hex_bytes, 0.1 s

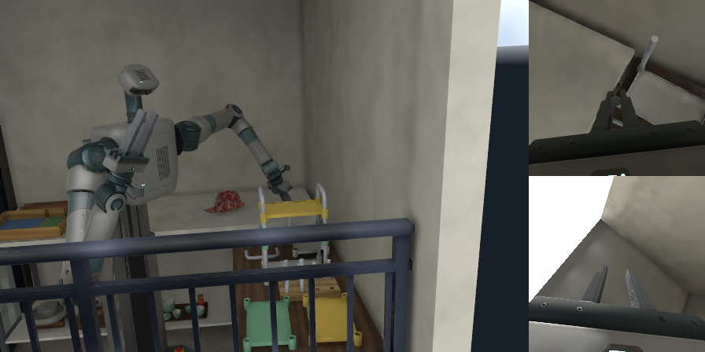R -326 169 1248, 49 -87 7, 35 27 89, 40. L 92 806 2255, 35 88 31, 66 0 -75, 15. Base. Camera 972, -1 27 96, 100 5 0

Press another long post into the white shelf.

800800800800800800AF9800800800800800800FFF800800800
